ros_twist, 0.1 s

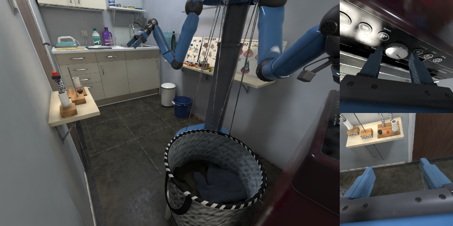R 355 -532 1053, 77 -22 -60, -28 -96 0, 94. L 516 547 979, -8 53 -85, -99 -17 -1, 56. Base. Camera 1064 353 1135, -70 -52 -49, -61 79 2

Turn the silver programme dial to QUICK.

right_twist: {linear: {x: 0.000, y: 0.000, z: 0.000}, angular: {x: 0.00, y: 0.00, z: 0.00}}
right_gripper: {position: 0.094}
left_twist: {linear: {x: 0.005, y: 0.006, z: 0.089}, angular: {x: 0.18, y: 0.07, z: -0.26}}
left_gripper: {position: 0.059}
cmd_vel: {linear: {x: 0.000, y: 0.000}, angular: {z: 0.00}}
